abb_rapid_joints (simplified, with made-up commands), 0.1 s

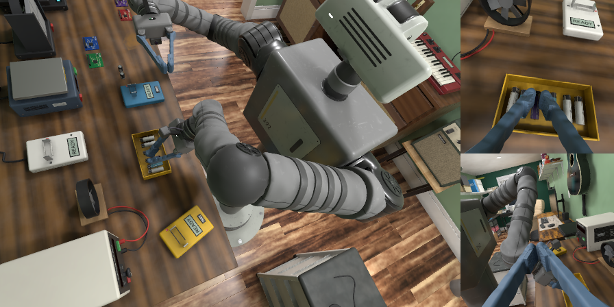R joints -23 53 46 127 -60 93 -80, 306 -288 278, 15 99 -7, 99 -15 -4, 0. L joints 113 -21 -120 111 -146 86 110, 412 -170 29, 67 -12 -74, -17 -99 1, 7. Camera 498 155 782, -39 -27 -88, -84 49 22
T_ROB_R: MoveAbsJ [-22.6,53.4,46.4,126.5,-60.5,92.7,-79.9], v10, fine, tool0;
T_ROB_R: g_MoveTo 0.0;
T_ROB_L: MoveAbsJ [113.2,-20.7,-120.0,111.4,-145.8,85.6,109.6], v10, fine, tool0;
T_ROB_L: g_MoveTo 7.4;

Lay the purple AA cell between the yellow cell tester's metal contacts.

T_ROB_R: MoveAbsJ [-22.6,53.4,46.4,126.4,-60.5,92.7,-80.0], v10, fine, tool0;
T_ROB_L: MoveAbsJ [112.7,-22.1,-119.7,109.4,-145.0,85.7,108.9], v80, fine, tool0;
T_ROB_L: g_MoveTo 4.5;
